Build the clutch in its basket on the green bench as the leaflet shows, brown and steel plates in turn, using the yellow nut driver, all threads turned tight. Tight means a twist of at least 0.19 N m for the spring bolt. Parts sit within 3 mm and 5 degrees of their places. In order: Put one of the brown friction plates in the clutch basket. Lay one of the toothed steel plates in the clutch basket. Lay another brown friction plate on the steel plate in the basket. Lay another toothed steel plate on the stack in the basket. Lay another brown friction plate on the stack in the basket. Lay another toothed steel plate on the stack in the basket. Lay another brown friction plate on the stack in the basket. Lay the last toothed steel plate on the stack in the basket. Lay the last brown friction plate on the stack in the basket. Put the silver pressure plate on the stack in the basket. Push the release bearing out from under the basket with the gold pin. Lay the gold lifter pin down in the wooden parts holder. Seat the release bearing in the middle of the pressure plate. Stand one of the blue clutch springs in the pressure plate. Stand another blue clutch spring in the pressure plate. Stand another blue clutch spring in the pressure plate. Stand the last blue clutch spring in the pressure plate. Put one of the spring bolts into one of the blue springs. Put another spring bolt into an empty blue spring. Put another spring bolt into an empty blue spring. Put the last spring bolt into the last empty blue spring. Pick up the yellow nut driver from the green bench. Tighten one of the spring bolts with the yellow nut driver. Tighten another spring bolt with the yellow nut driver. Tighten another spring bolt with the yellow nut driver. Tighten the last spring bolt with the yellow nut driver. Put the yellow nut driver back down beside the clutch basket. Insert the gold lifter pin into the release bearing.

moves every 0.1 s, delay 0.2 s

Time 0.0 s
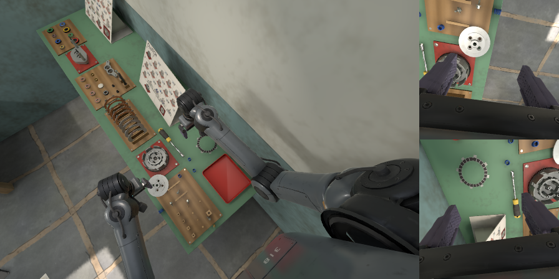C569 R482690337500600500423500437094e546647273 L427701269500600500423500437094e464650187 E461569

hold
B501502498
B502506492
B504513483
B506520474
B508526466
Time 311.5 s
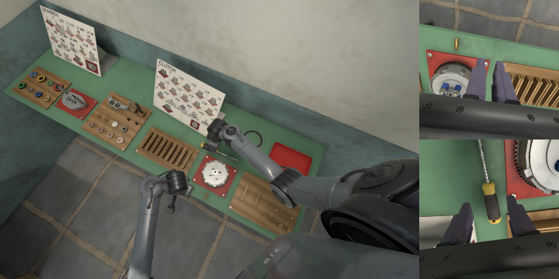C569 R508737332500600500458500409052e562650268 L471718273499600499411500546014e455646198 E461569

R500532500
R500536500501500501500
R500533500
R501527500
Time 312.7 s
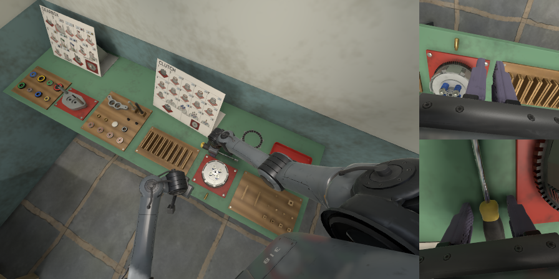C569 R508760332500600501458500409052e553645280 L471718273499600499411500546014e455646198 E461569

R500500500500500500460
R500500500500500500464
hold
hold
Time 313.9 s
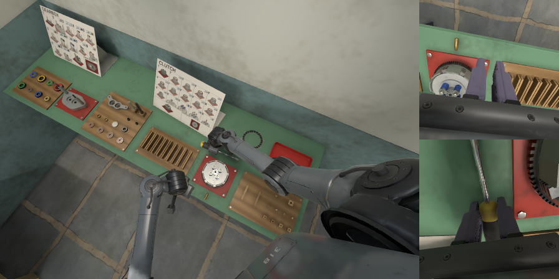C569 R509752332500600501458500409026e560648273 L471718273500600499411500546014e455646198 E461569

R500445501
R500457501
R501471500
R500485500
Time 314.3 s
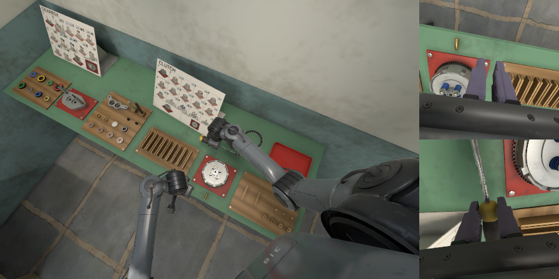C569 R508728332499600501458501409026e563650264 L471718273500600499411500546014e455646198 E461569

R500495500
hold
hold
R500497500 L500498500
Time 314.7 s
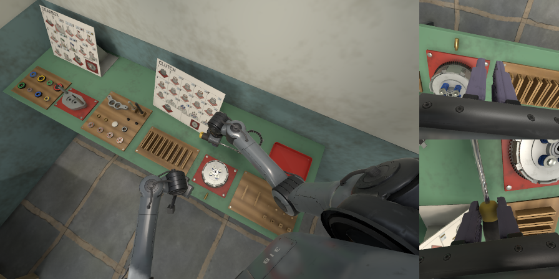C569 R508722332499600501458500409026e563651262 L471718273499600499411500546014e455646198 E461569

R500491500e499491500 L500491500e500491500
R500484500e499482501 L500484500e499482500
R500481501e500479501 L500481501e498479500
R500485501e500484501 L500485500e499484500
R500492500e500492501 L500492500e500492500
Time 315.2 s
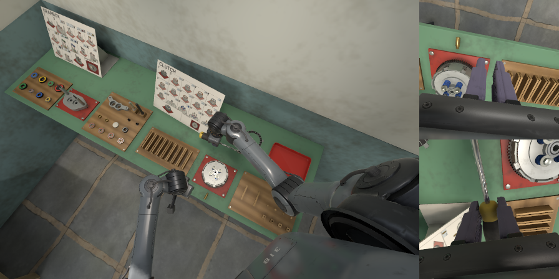C569 R504721331499600501457500410026e559648260 L467716272499600499411500546014e450644197 E461569

Re500498500
L500500500
hold
hold
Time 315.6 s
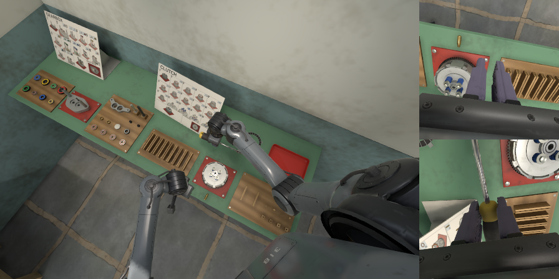C569 R510721331499600501458500409026e565650261 L473717272499600499411500545014e456645197 E461569

B499500498
B497499492
B492497483
B487495473
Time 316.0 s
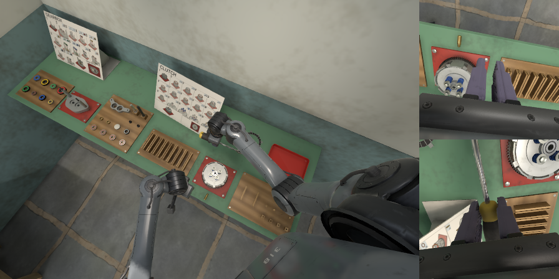C569 R511720338499600501457500410026e566648268 L474715279499600499411500546014e457643204 E461569

B483494463
B479493454
B475492446
B472491439
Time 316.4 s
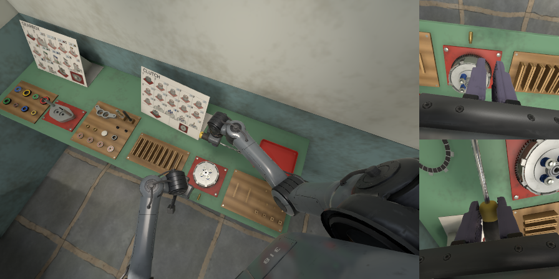C569 R516720327499600501455500411026e569649255 L477716269499600500413500549014e458644194 E461569

B469490432
B466489427
R501500499 B465489425
B464489423
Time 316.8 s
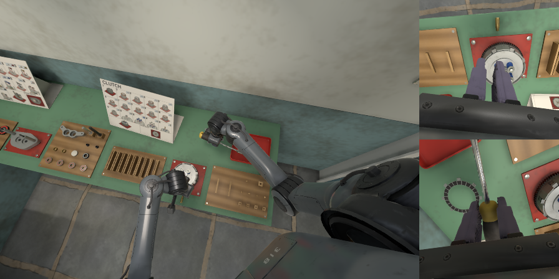C569 R524725330499600501452500412026e574654256 L483721273499600500414500551014e462649199 E461569

B464489421
B464489421
B464490423
B466490427
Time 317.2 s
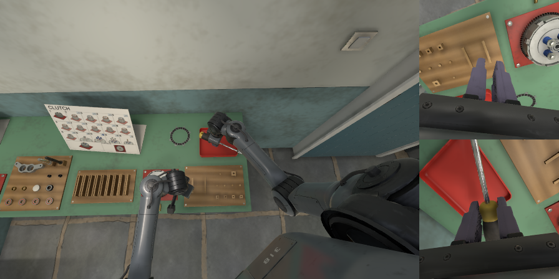C570 R519723328499600501452500412026e569652254 L478719271499600499414500551014e457647197 E461569

B468490431
B471491437
B474492443
B478492451
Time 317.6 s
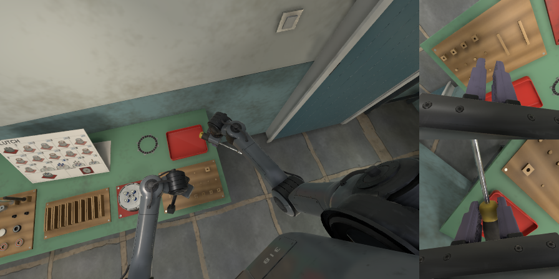C569 R517721328499600501452500412026e566650254 L476717271499600499414500551014e454645197 E461569

B482493459
R500499501500500499500 B486495469
B490497479
R498500500 B495498489
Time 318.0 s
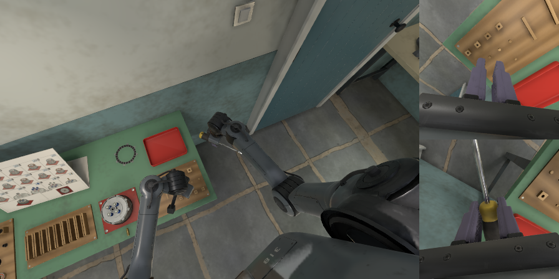C569 R512723333500600501455500411026e564651262 L473718276499600499413500548014e454646201 E461569

hold
hold
hold
hold
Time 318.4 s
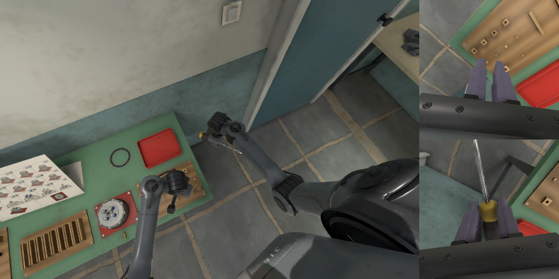C569 R505724333500600501458501409026e560652264 L468719274499600500411500545014e451647199 E461569

hold
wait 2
E507500
E527499
E557499
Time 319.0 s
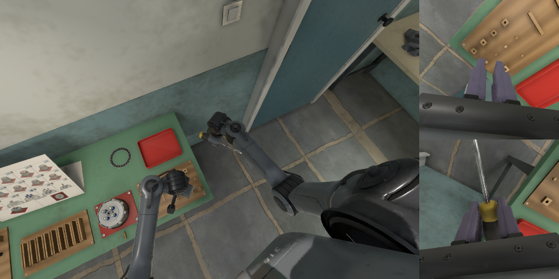C569 R505724333500600501458500409026e560652264 L468719274499600499411500546014e451647199 E461569

E590498
E618497
E638496
E648496
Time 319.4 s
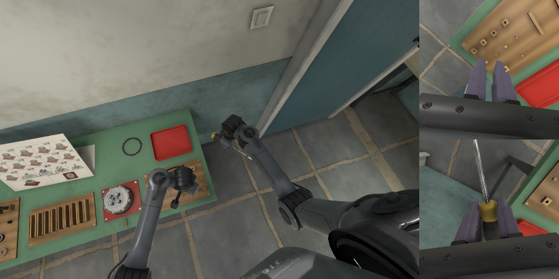C569 R519724331500600500445500416026e563652254 L474719278499600500419500558014e447648206 E476568

E645496
E632497
E608498
E576498
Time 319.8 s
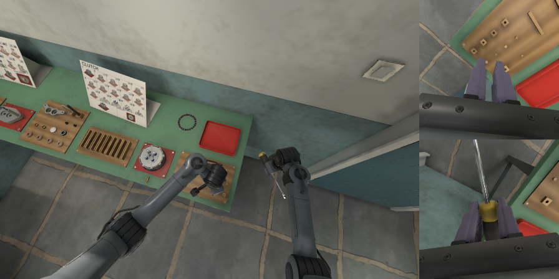C568 R571722301500600500408500461026e565651213 L504718282499600500464500593014e441646237 E512567

hold
hold
hold
hold
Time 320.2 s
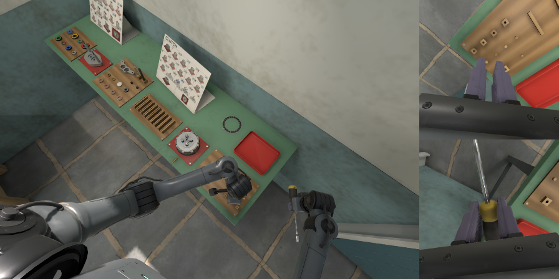C567 R592722264500600500400500506026e547650187 L524717276499600500510500600014e448645265 E530567

hold
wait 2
R491494510505494498500 L496492504500497495539e485505494
R480488521510487497500 L490481510500494489500e468509488
R466482531515479496500 L480469517499490483500e451509488
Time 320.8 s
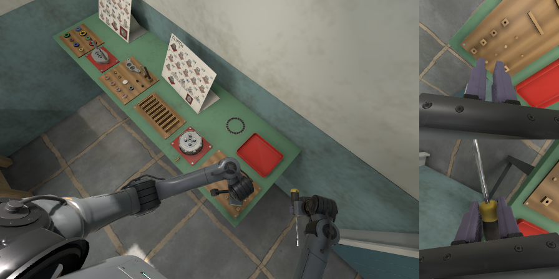C567 R593721261501600501400501509026e545650185 L525717276500600500513500599014e446646265 E531567

R459476540519474494500 L477458524499486477500e436504493
R455473544522472494500 L476451529496484474500e431497498
R453473543522471495500 L477448531493483472500e435493495
R454472543522471495500 L480447533491482472500
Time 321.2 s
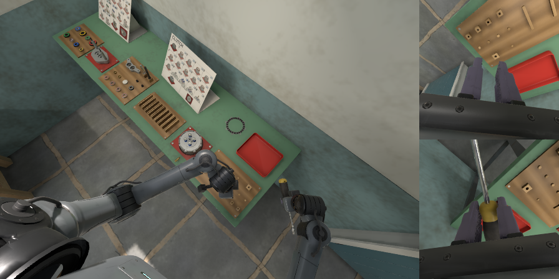C567 R578712275504596526403511476026e540651179 L517702284528596501495500600037e421648262 E531567

R453471543523472495500 L481448535488482473500
R452471543523472496500 L484449539485481474500e468490497
R451470544524472497500 L487452541483480477500e477491504
R450469544524472498500 L495462538482482483500e485491514
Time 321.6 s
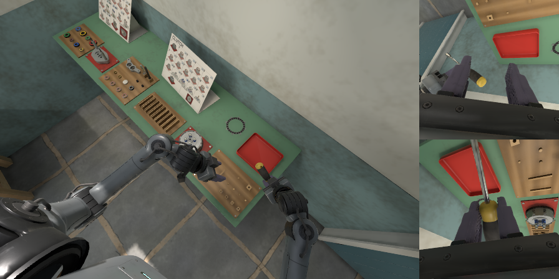C567 R557700294493582557423531445026e540651178 L508679299564577500473522594053e403644259 E531567

R452470540523474498500 L503475531484485489500e496493518
R463476532519479499500 L509491519491491494500e505499510
R475484521513486500500 L512504506
R488492510506493500500 L509506500
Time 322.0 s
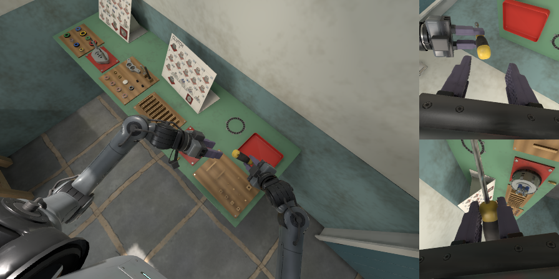C567 R535688312469560574449555434026e543650186 L507665313579562502459550577053e400642265 E531567

R497497503502498500500 L502502500500500500500
hold
hold
hold
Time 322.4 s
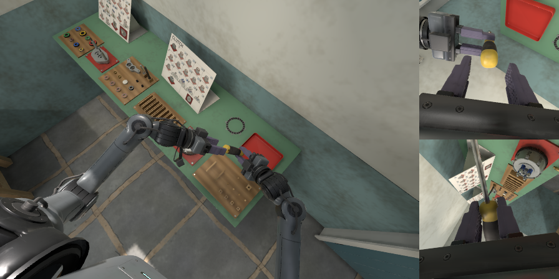C567 R530684316462553575455561434026e544650188 L510667314579561502459551575053e402643265 E531567

hold
hold
R501500501
hold
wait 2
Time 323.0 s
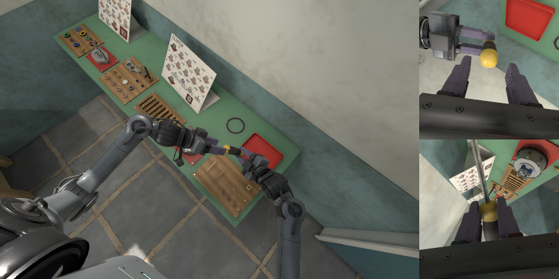C567 R531685316462553575455561434026e544650189 L510667314579561502459551576053e402643264 E531567

L506504501
L512507501
L518511501500500501500
R500500500 L520514501
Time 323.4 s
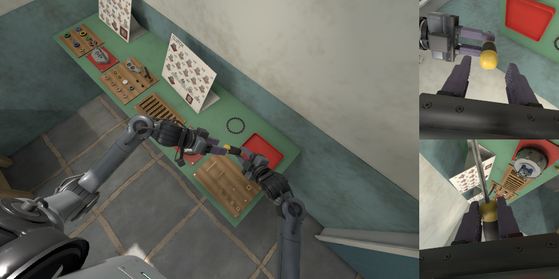C567 R531685316462553575455561434026e544650189 L512668314579561502459551576053e404643265 E531567

L520515501
L519515501
L519515501
L518513501
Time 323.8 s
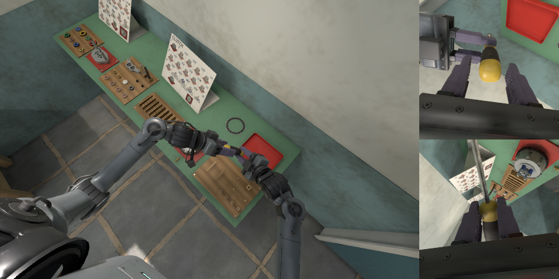C567 R531685316462553575455561434026e544650189 L521675314579561502459551576053e411645265 E531567

L513510500
L508507500
L504503500
hold
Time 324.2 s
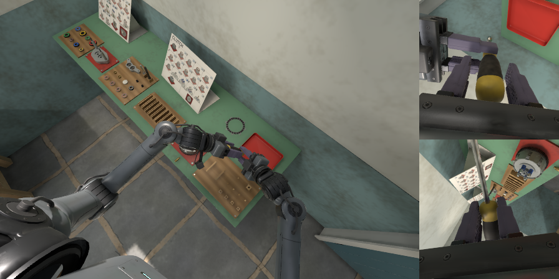C567 R531685316462553575455561434026e544650189 L527679314579562502459551576053e415646265 E531567

hold
L500500500500500500460
L500500500500500500460
L500500500500500500460
hold
L500500500500500500460
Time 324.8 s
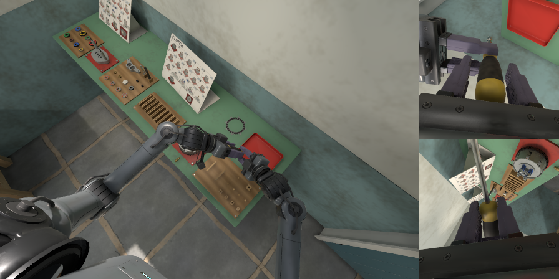C567 R531685316462553575455561434026e544650189 L527680315579561502459551576051e416646265 E531567

L500500500500500500468
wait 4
R500500500500500500525
hold
hold
hold
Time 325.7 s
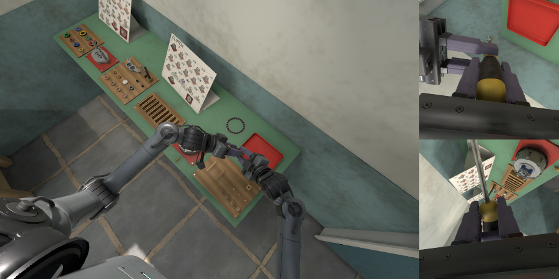C567 R531685316462554575455561434026e544650189 L527680315579562502459551576031e416646265 E531567

hold
hold
R501498497 L498498501
R504494492 L495496501
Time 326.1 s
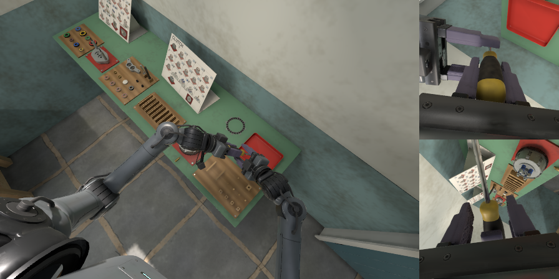C567 R531685316462554575455561434051e544650189 L527680314579562502458551576031e416646265 E531567

R508489485 L491494502499498500500
R511484477 L487493504497494500500
R511484477e502501482 L483495508494487502500
R508489483 L481500514490478503500
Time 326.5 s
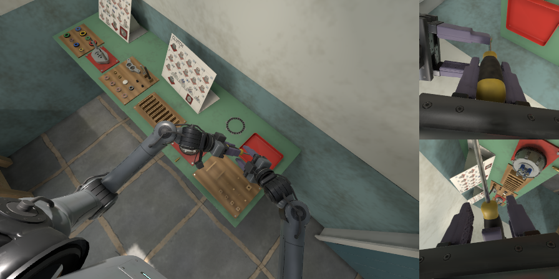C567 R533681311462554575455561434051e545650183 L524678315579562503456551574031e413646265 E531567

R504493491 L481502518488472503500
L480504519487469503500
L481504519487467502500
L481504518487467501500
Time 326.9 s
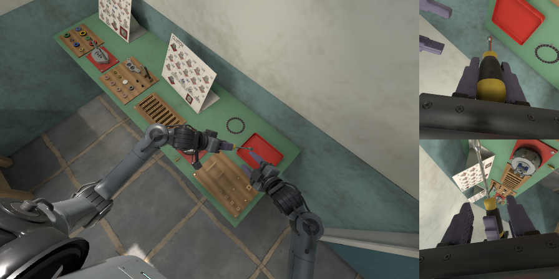C567 R536676305462554575455561434051e546650179 L516678322571567520433558546031e412648256 E531567

L482504517487467501500
L482504517488467500500
L482504516488467500500
L483504515488467499500
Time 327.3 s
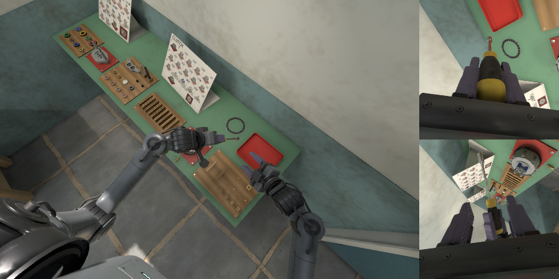C567 R536676305462554575455561434051e546650180 L508680330555575538421561496031e417650247 E531567

L484503515489466498500
L484504514490466498500
L484504513490466498500
L485504513490467498500
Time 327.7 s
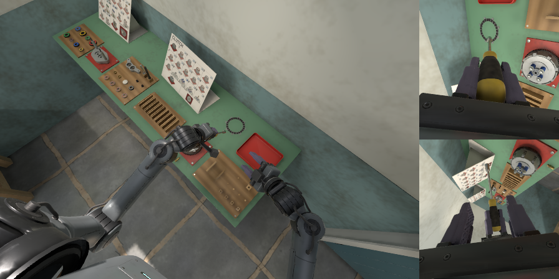C567 R536676305462554575455561434051e546650180 L500682336534582546437557447031e419650248 E531567

L486504512490467497500
L486504512491466497500
L486504511492466497500
L486503511492466496500
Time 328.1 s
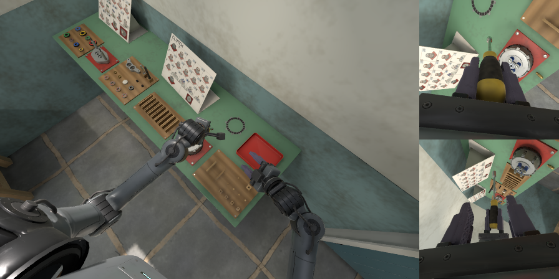C567 R536676305462554575455561434051e546650180 L493684341514588545475547415031e419648260 E531567

L488504509492466495500
L489504509492466495500
L489504509492467495500
L489503509492467495500
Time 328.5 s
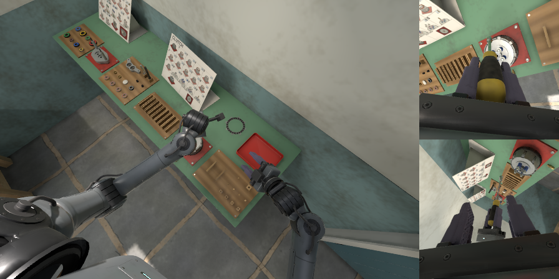C567 R536676305462554575455561434051e546650180 L488686346498593537525536410031e423646270 E531567

L490504508493466495500
L491504509493466494500e514496509
L491504508493467494500
L492503507494467494500
